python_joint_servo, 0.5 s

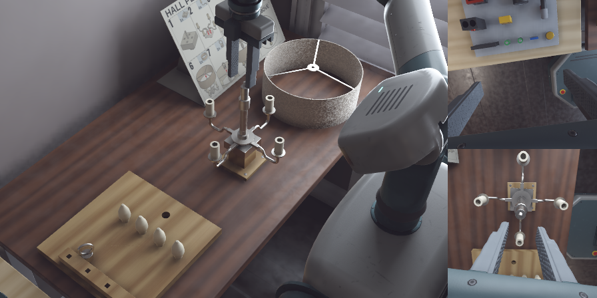R joints 114 54 -96 110 -72 98 154, 537 -308 302, 0 1 -100, -99 13 0, 44. L joints 8 116 8 117 121 -92 28, 387 488 359, 0 0 -100, 0 -100 0, 128. Torso joints 638. Base. Camera -60 542 1127, 42 -56 -71, -79 -61 0
right.servo_j([1.995, 0.948, -1.674, 1.921, -1.257, 1.704, 2.689])
right.gripper.move(0.044)
left.servo_j([0.141, 2.029, 0.146, 2.050, 2.109, -1.605, 0.492])
left.gripper.move(0.128)
torso.move(0.638)
base.move(0.000, 0.000, 0.000)

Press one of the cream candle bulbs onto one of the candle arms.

right.servo_j([1.892, 0.741, -1.625, 2.055, -1.292, 1.603, 2.440])
left.servo_j([0.143, 2.028, 0.145, 2.051, 2.109, -1.605, 0.493])
